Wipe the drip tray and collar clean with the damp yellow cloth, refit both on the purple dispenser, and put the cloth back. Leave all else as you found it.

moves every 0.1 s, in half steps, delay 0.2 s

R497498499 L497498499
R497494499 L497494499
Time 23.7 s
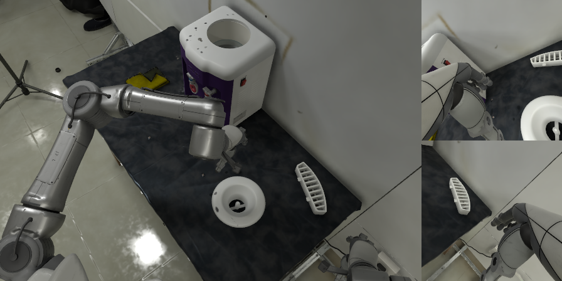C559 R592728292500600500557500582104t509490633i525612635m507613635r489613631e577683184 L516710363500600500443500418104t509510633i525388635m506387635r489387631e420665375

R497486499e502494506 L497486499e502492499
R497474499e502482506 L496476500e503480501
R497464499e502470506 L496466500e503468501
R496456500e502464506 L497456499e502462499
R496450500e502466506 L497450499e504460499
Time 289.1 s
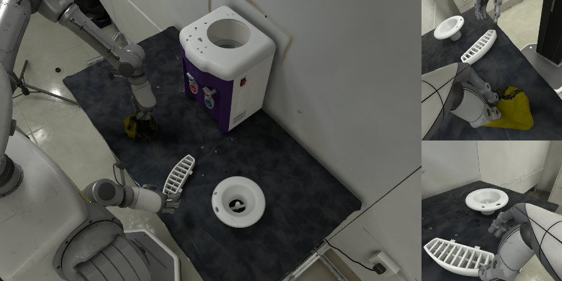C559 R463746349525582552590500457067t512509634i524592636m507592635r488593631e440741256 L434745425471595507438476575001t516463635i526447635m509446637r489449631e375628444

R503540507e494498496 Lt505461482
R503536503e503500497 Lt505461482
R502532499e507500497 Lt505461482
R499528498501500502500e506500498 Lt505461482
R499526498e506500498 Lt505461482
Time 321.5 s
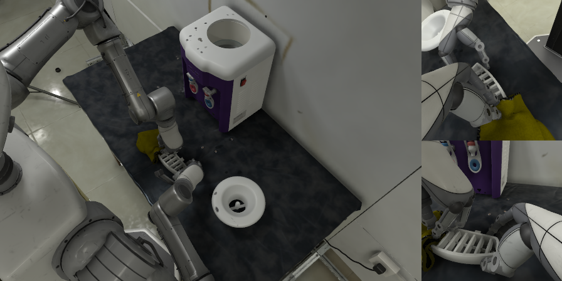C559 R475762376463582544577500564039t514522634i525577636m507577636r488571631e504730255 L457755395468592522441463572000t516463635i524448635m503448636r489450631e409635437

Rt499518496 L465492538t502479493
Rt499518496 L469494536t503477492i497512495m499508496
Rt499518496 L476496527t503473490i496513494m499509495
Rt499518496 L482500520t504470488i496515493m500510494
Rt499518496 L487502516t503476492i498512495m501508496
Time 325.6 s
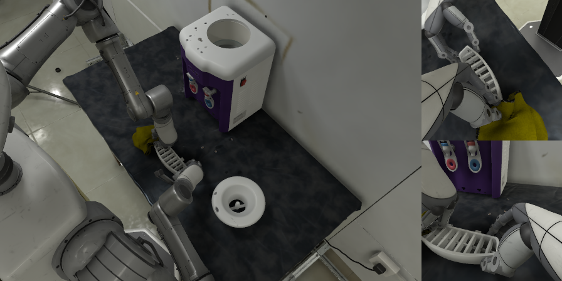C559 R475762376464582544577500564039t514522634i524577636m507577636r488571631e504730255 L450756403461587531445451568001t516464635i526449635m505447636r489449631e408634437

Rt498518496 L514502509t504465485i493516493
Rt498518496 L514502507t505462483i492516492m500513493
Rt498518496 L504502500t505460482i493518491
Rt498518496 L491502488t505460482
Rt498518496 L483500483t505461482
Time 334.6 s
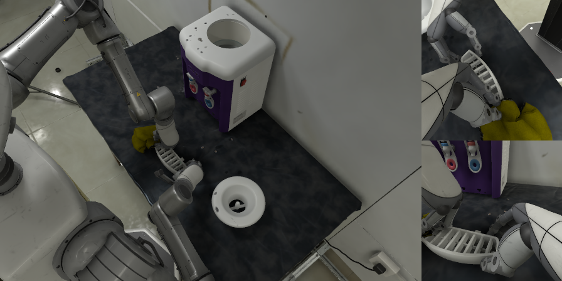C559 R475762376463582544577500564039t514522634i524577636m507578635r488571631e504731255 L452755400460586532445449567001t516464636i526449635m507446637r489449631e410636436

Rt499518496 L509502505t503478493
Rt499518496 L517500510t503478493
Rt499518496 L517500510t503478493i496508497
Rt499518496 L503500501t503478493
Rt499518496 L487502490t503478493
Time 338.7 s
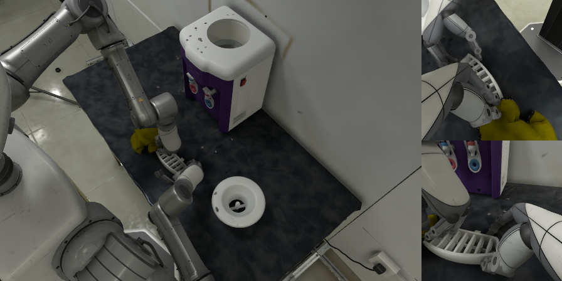C559 R476762376463582544577500564039t514522634i525577636m507578636r488571631e504731255 L454757397460586532445449567000t516463635i525449635m503447636r489449631e412638436

Rt499518496 L480474564476502473500t504469488i495515493m502510495
Rt499518496 L479482577469502465500t504466485i494517492m502511494
Rt499518496 L483484587467502461500t505463483i494519491m502512493
Rt500518496 L486486583468502463500t505461481i493519490
Rt500518496 L488488572472502468500t505461482
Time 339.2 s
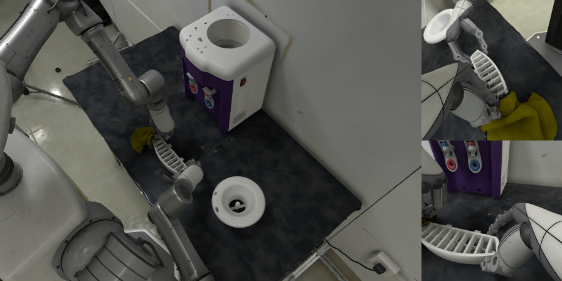C559 R475762376464582544577500564039t514522634i525577636m508578636r488571631e504731255 L451751413480597515438475575000t516463635i526449635m503447637r489449631e385635444

Rt500518496 L487492555479502474500t505462482
Rt500518496 L490494539484502483500t505462482
Rt500518496 L497496519490500491500t505463482
Rt500518496 L501498504497500497500t505463482
Rt500518496 Lt504469487i494517492m504510494
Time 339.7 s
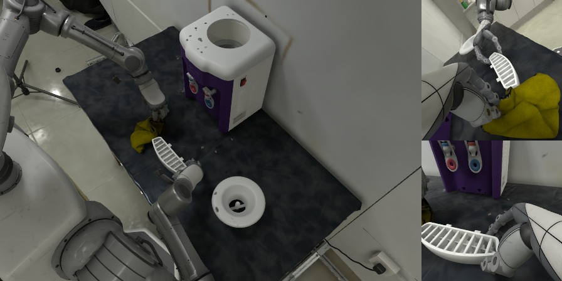C559 R475762376464582544577500564039t514522634i525577636m508578636r488571631e504731255 L449749428505600495437507577000t517461635i526447635m502447636r488450631e363649445

Rt500518496 Lt503477492i495513495m504508496
Rt500518496 Lt502481494i496511496m502508496
Rt500518496 Lt502481494
Rt500518496 Lt502480493
Rt500518496 L500498496t502480493
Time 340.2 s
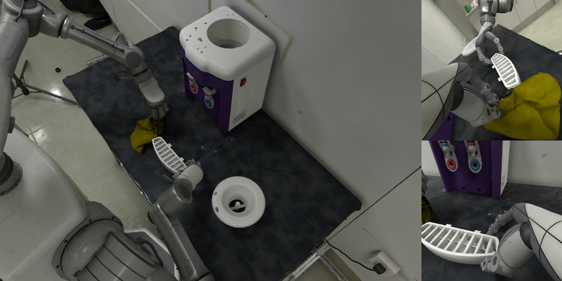C559 R475762376464582544577500564039t514522634i525577636m508578636r488571631e504731255 L449749429505600494437508577000t516462635i525446636m507445637r489449631e363650445

Rt500518496 Lt502480493
Rt500518496 Lt502481493
Rt500518496 Lt502481493
Rt500518496m499494498 Lt502480493
Rt500518496 L499498492504500505500t502480493
Rt500518496 L498498479512500513500t502480493
Rt501518496 L498498462520498524500t502480493e567434501
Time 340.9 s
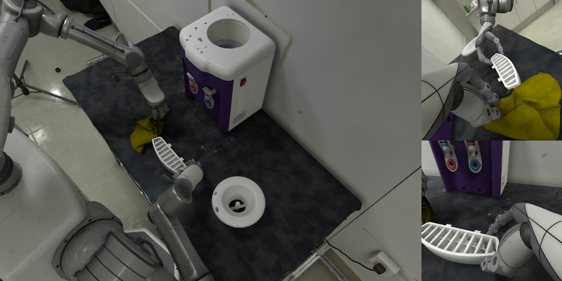C559 R475762376464582544577500564039t514522634i525577636m507578636r488571631e504731255 L449749428504600495437506577000t516462635i525447635m507446637r489449631e364649445

Rt501518496 L494498447529498534500t503477492i496513495m499510495e607404494
Rt501518496 L491498439535498538500t503473489i496515493e630400480
Rt501518496 L490498437535498540500t504470487i496517492m499511494e623440474
Rt501518496 L491500445531498535500t504466485i497519491m499512493e589482480
Rt501518496 L497502460526496526500t505463483i496520490m498512493
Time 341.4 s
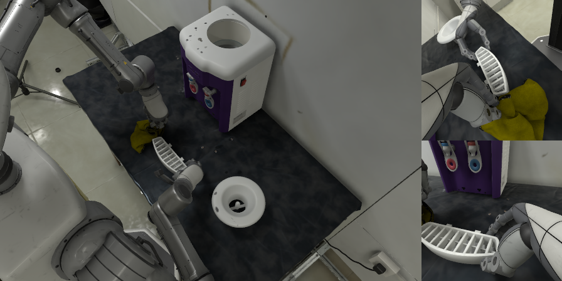C559 R476762376464582544577500564039t514522634i525577636m507578636r488571631e504730255 L446749416473594520440467573000t516463635i523448635m507447636r489449631e390628442

Rt501518496 L501504470517498517500t505461482m497513493
Rt501518496 L505504470t505461482
Rt501518496 L510504470501500502500t505464484i494518491m498513493
Rt501518496 L511506474t503472489i496514494m502510495
Rt501518496 L512506476t502480493i497510496m502507496
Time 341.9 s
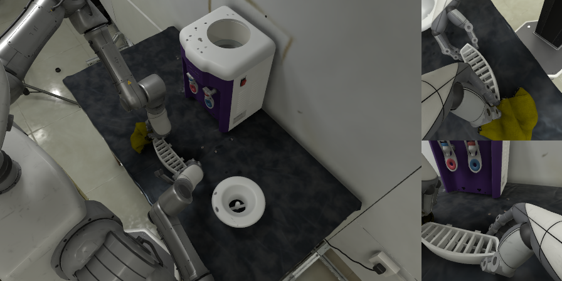C559 R475762376464582544577500564039t514522634i525577636m507578636r488571631e504730255 L446750407460586532445450566000t516462635i525448635m504447636r489449631e403630439

Rt501518496 L513504480t502480493
Rt501518496 L512502482t502480493
Rt501518496 L509504484t502480493
Rt501518496 L507506486t502479493
Rt501518496 L505508491t502479493
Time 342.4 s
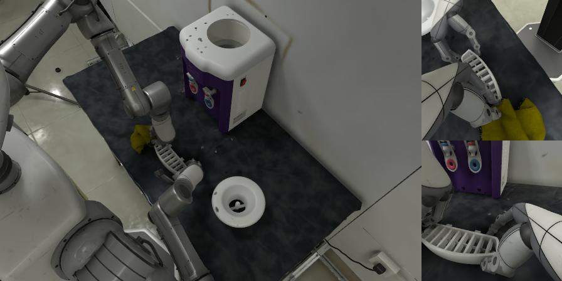C559 R475762376464582544577500564039t514522634i525577636m507578636r488571631e504730255 L450752402460586532445450566000t516463635i526448635m506446637r489449631e407633438

Rt501518496i498489497 L502508495t502479493
Rt501518496 Lt502479493
Rt501518496 Lt502479493
Rt501519496i499490498 Lt502479493
Rt501518496 Lt503476491i496511495m499509495
Rt501518496 Lt503472490i495513494m499510495
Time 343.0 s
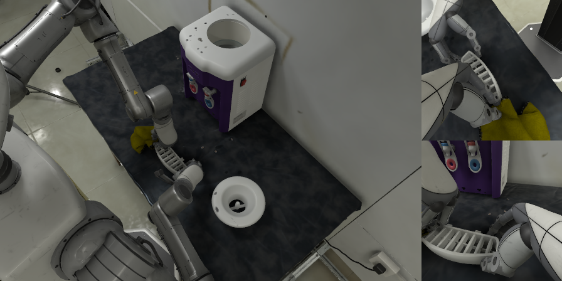C559 R475762376463582544577500564039t514522634i524577636m507577636r488571631e504729255 L451753401460586532445450566000t516463635i526448635m506446637r489449631e408634437

Rt501518496 Lt504469487i494515493m499511494
Rt501518496 Lt503476491i495512495m500509495
Rt501518496 L497500499t502480493i496510496m501508496
Rt500518496 Lt502480493
Rt500518496 Lt502480493
Rt500518496 Lt502480493
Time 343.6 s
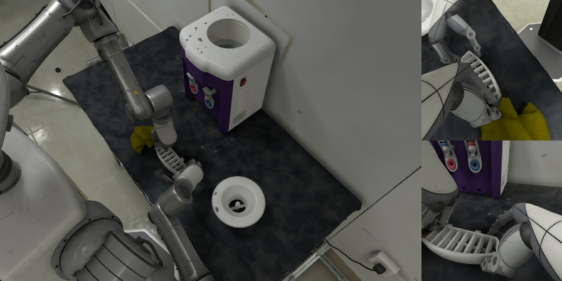C559 R475762376464582544577500564039t514522634i524577636m507577636r488571631e504729255 L451753401460586532445450566000t516463635i524447635m507446637r489449631e408634437

Rt500518496 L498498501t502480493
Rt500518496 L502500506t502479493
Rt500518496 L508502510t502479493
Rt500518496 L501500502t502479493
Rt500518496 L490500491499500498500t502479493
Rt500518496 L483502483t502479493
Rt500518496 L483502483t502479493
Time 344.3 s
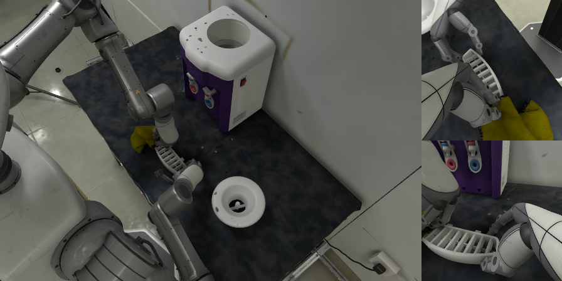C559 R476762376463582544577500564039t514522634i524577636m507577636r488571631e504729255 L452754402460586532445450566000t516463635i524447635m507446637r489449631e408635437

Rt500518496 L495500493t502479493
Rt500518496 L509500505t502479493
Rt500518496 L517502510t502479493
Rt500518496 L517502510t502479493
Rt500518496 L504500500t502479493
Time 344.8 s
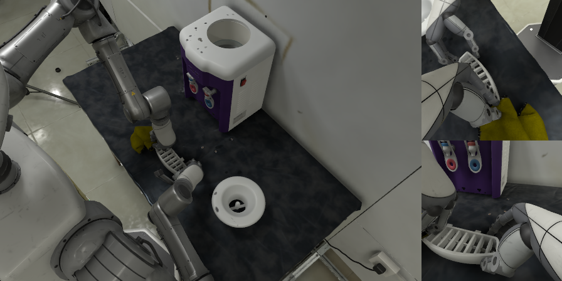C559 R475762376464582544577500564039t514523634i524577636m507577636r488571631e504730255 L451754401460586531444450567000t516463635i524447635m507446637r489449631e408636437

Rt500518496 L489500489t502479493
Rt500518496 L481500484t502479493
Rt500518496 L483500483t502479493
Rt500518496 L496502495t503476492i497513495m499509496
Rt500518496 L509502505t502479493i498511496m499508496
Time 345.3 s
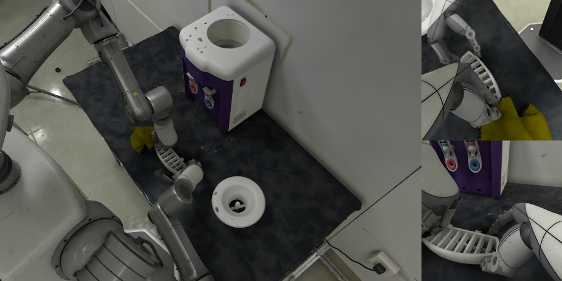C559 R475762376464582544577500564039t514522634i524577636m507577636r488571631e504729255 L450755399461586531444450566000t516463635i524447635m507446637r489449631e407636438

Rt500518496 L517500510t502480493
Rt500518496 L517500510t502480493
Rt500518496 L504502500t502479493
Rt499518496 L489502489t502479493
Rt499518496 L481502484t503477492i496510496
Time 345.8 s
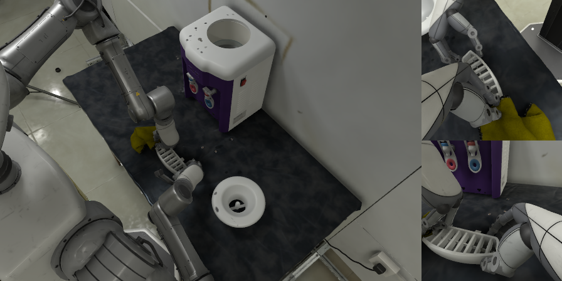C559 R476762376464582544577500564039t514523634i524577636m507577636r488571631e504730255 L453755401460586531444450567000t516463635i526449635m506446637r489449631e409636437

Rt499518496 L483502483t503474490i495512495m499509495
Rt499518496i500490498 L495502493t504470488i495514493m499510494
Rt499518496 L509502505t504467486i496517492m499511494
Rt499518496 L516502513t504464484i496520490m500512493
Rt499518496 L518500512t505462482i494520490m501514493
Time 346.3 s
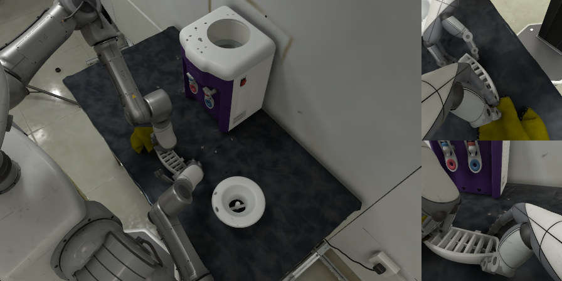C559 R475762376464582544577500564039t514523634i525577636m507578636r488571631e504729255 L451756398460586531444450567000t516463635i525447635m505446637r489449631e409638437

Rt499518496 L504500500t505462482
Rt499518496 L489502489t505462482
Rt499518496 L483502483t505462482m503512493
Rt499518496 L483500483t505462482
Rt499518496 L495502493t505462482
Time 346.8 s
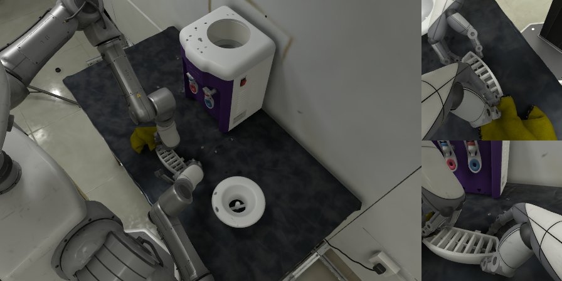C559 R476762376464582544577500564039t514522634i525577636m507578636r488571631e504730254 L453756399460586531444450567000t516462635i525447635m502448636r489450631e409638437

Rt499518496 L509502505t505462482
Rt499518496 L518502512t505462482
Rt499518496 L518502512t505462482
Rt499518496 L504502500t505462482
Rt499518496 L489500489t505462482
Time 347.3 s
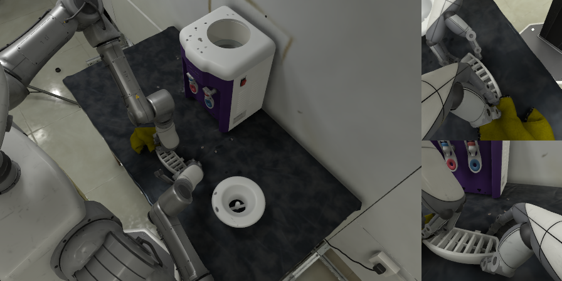C559 R475762376464582544577500564039t514523634i525577636m507578636r488571631e504730255 L454756399460586531444450566000t516462635i525447635m507447637r489449631e411638436

Rt499518496 L481500484t505462482
Rt499518496 L481502484t505462482
Rt499518496 L493502494t505462482
Rt499518496 L509502505t505462482
Rt499518496 L516502513t505462482
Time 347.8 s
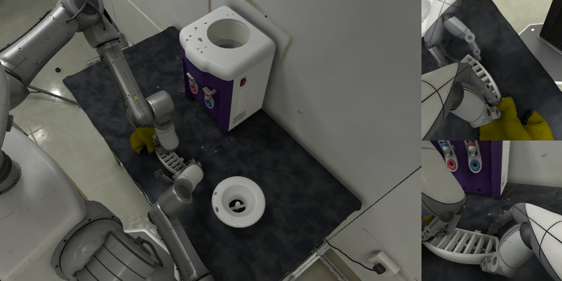C559 R475762376464582544577500564039t514522634i525577636m507578636r488571631e504729254 L452756397461586531444450566000t516462635i525447635m507447637r489449631e410639437

Rt499518496 L515502511t505462482
Rt499518496 L505502502t505462482
Rt499518496 L490500491t505462482
Rt499518496 L483500483t505462482
Rt500518496 L483502483t505462482
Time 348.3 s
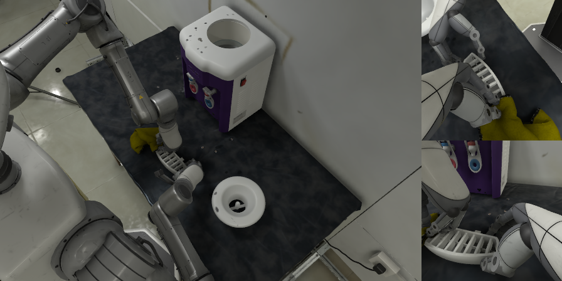C559 R476762376463582544577500564039t514522634i525577636m507578636r488571631e504729255 L455756398460586531444450566000t516462635i525447635m507447637r489449631e411639436

Rt500518496 L493504494t505462482
Rt500518496 L506502504t505462482
Rt500518496 L509502505t505462482
Rt500518496 Lt505462482
Rt500518496i498490498 Lt505462482
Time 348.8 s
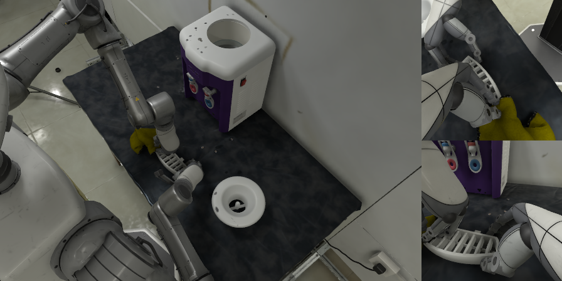C559 R475762376464582544577500564039t514522634i525577636m507578636r488571631e504729255 L454756396460586531444450566000t516462635i525447635m507447637r489449631e411639436

Rt500518496 Lt505462482
Rt500518496 L497500503t505462482
Rt500518496 L491488514t505462482
Rt500518496 L483474528499500498500t505462482
Rt500518496 L480474547488500487500t505462482
Rt499518496 L478480563477502475500t504468487i495517492m499511494
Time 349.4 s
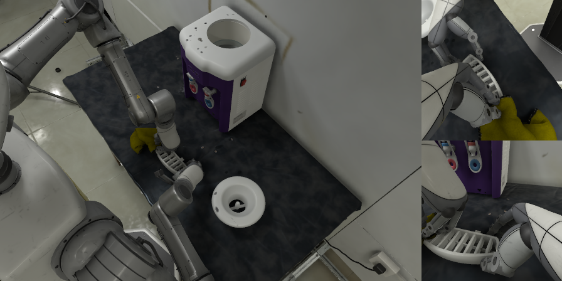C559 R476762376463582544577500564039t514523634i524577636m507578636r488571631e504729255 L453754400461587531444451567000t516462635i525447635m507446637r489449631e408636438

Rt499518496 L477484578469502465500t504469487
Rt499518496 L481486587467502461500t504466485i494519491m498513493
Rt499518496 L486488583471502464500t505463482i493521489m496514492
Rt499518496 L488490572475502469500t505463482i493521490
Rt499518496 L487492555480502476500t505463482
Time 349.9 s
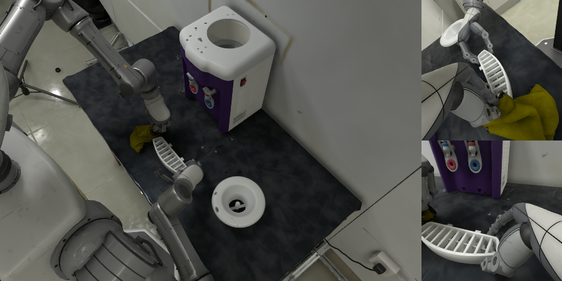C559 R475762376464582544577500564039t514523634i524577636m507578636r488571631e504729255 L449750420490599507436488576000t517462635i526447635m509446637r489449631e377637445

Rt499518496 L491494538484502483500t505463482
Rt499518496 L497496519490502491500t505463482
Rt499518496 L500498504497502497500t504469487i494517492m496512493
Rt499518496 Lt503477492i496513495m496510495
Rt499518496 Lt502481494i496511496m497509496
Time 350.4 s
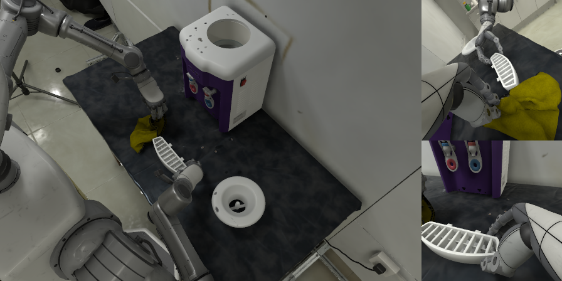C559 R475762376464582544577500564039t514523634i524577636m507578636r488571631e504729255 L448749429505600494436507577000t517461635i526447635m509445637r489449631e363649445

Rt499518496 Lt502481494m499510495
Rt499518496 Lt502480493i495509496
Rt499518496 L500498496t502481494
Rt499518496 Lt502481494
Rt499518496i500490498 Lt502481494
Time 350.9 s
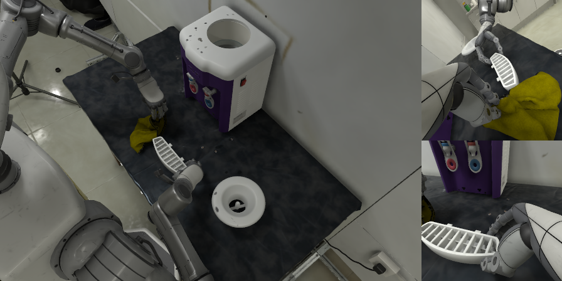C559 R475762376464582544577500564039t514523634i524577636m507578636r488571631e504730255 L448749428504600495436507577000t516462635i527447635m507444638r489449631e363649445

Rt499518496 Lt502481494
Rt499518496 Lt502481494
Rt499518496 Lt502481494
Rt499518496 L497500493504500505500t502481493
Rt499518496 L493502483512500513500t502481493
Rt499518496 L491504473519500520500t502481493
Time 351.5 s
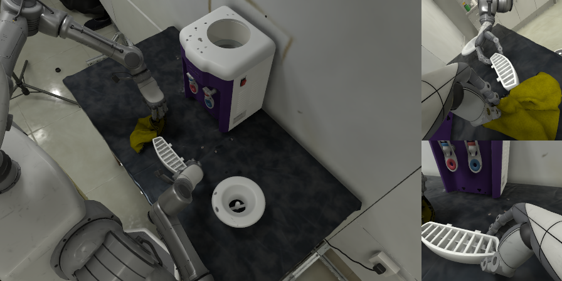C559 R475762376464582544577500564039t514523634i525577636m507578636r488571631e504730255 L448749428503600496436505577000t516461635i527447635m507444638r489449631e363648445

Rt499518496 L488506464525498531500t503477491i495513494m499511494e581428498
Rt499518496 L484508459532498537500t503474490i495514494m499512494e614420489
Rt499518496 L482508455535500538500t504470488i494516493m498512494e613434481
Rt499518496 L484508459531500535500t504467486i493517492m497513493e584476484
Rt499518496 L488508466526500528500t505464483i492517492m498514492e562508488
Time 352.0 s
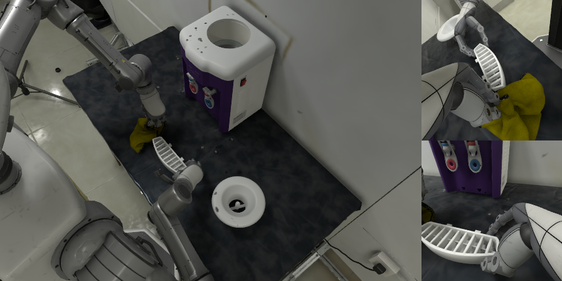C559 R475762376464582544577500564039t514523634i525577636m507578636r488571631e504730255 L443751420475595520440469573000t516462635i528449635m508445637r489449631e386631443

Rt499518496 L495506472518500519500t504465483e548512490
Rt499518496 L504506473508500510500t503471488i495515493m503510495
Rt499518496 L512504471t503477492i496512495m504507496
Rt499518496 L519500471t502481494i497510496m503507497
Rt499518496 L519502471t502481493
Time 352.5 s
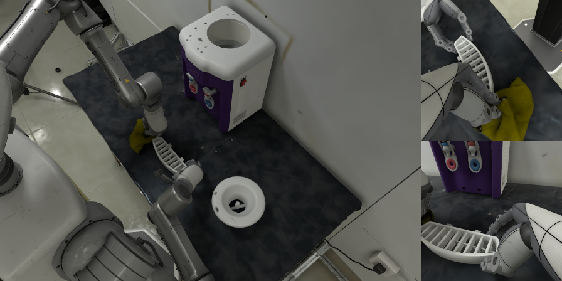C559 R475762376464582544577500564039t514523634i525577636m507578636r488571631e504731255 L443753413460586532446450568000t517461635i525447635m505447637r489449631e398633441

Rt499518496 L517500474t502481493
Rt499518496 L516498476t502481493
Rt499518496 L513496478t502481493
Rt499518496 L512496480t502480493
Rt499518496 L512494482t502480494
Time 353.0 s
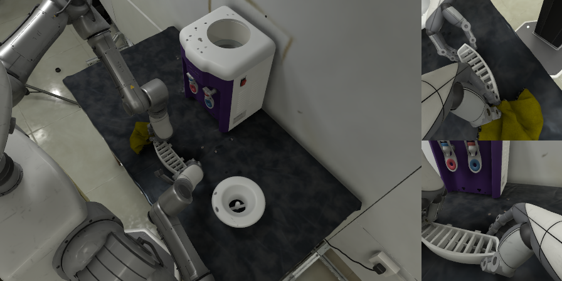C559 R475762376464582544577500564039t514523634i525577636m507578636r488571631e504731255 L448753406460586532446450568000t516462635i526447635m506446637r489449631e403635439

Rt499518496 L511494485t502480494
Rt499518496 L509496486t502480494
Rt499518496 L507500486t502480493m500508495
Rt499518496 L506504489t502481493
Rt499518496 L503504492t502481493
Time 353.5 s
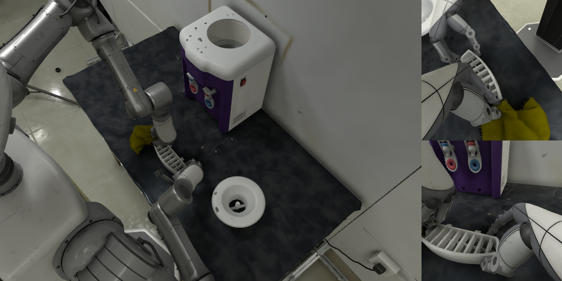C559 R475762376464582544577500564039t514523634i525577636m507578636r488571631e504731255 L451753402460586532446450568000t516462635i526447635m507446637r489449631e406635438

Rt499518496 Lt502481493
Rt499518496 Lt502480494
Rt499518496 Lt502480494
Rt499518496 Lt502480494
Rt499518496 Lt502481493
Rt499518496 Lt502481493
Rt499518496 Lt502481493
Rt499518496m501494499 Lt502481494
Rt499518496 Lt502480494
Rt499518496 Lt502480494
Rt499518496 Lt502481493
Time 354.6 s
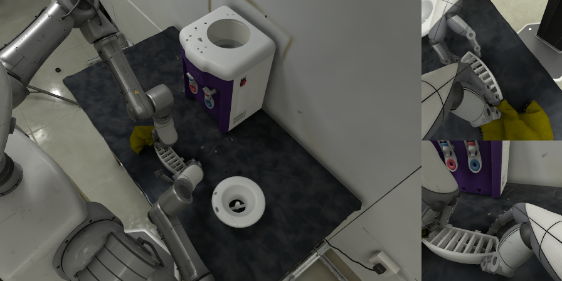C559 R475762376464582544577500564039t514523634i525577636m508578636r488571631e504731255 L452753401460586532446450568000t516462635i526447635m507446637r489449631e407636438

Rt499518496m499494498 L497500499t502481493
Rt499518496 L498500501t502481493
Rt499518496 L497496508t502480494
Rt499518496 L497494514t502480494
Rt499518496 L497496519502500499500t502480494
Rt499518496 L499500518t502481493
Rt499518496 L497504510t502481493
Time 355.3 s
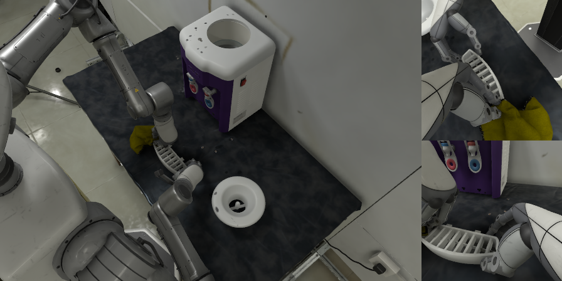C559 R475762376464582544577500564039t514523634i525577636m507578636r488571631e504731255 L451753404461586532446450567000t516462635i526447635m507445637r489449631e406635438

Rt499518496 L498508501t502481493
Rt499518496 L499508498t502481494
Rt499518496 L500508496t502481494
Rt499518496 Lt502481494
Rt499518496 Lt502480493
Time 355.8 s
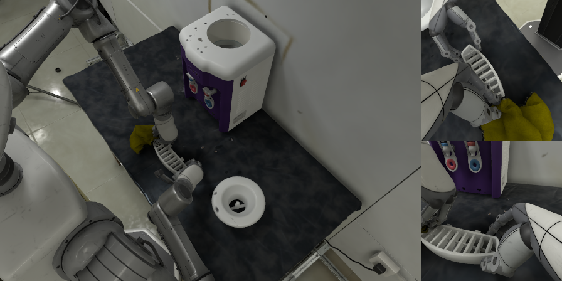C559 R475762376464582544577500564039t514523634i525577636m507578636r488571631e504731255 L452755405461586533446450567000t516462635i526447635m507445637r489449631e406637438

Rt499518496 Lt502480493
Rt499518496 Lt502480493
Rt499518496 Lt502481494
Rt499518496 L499500496499500498500t502481494
Rt499518496 L499502492497500499500t502480494
Rt499518496 L498500490t502480493
Rt499518496 L497500488t502481493
Rt500518496 L490500485t502479492i496511495m498509495
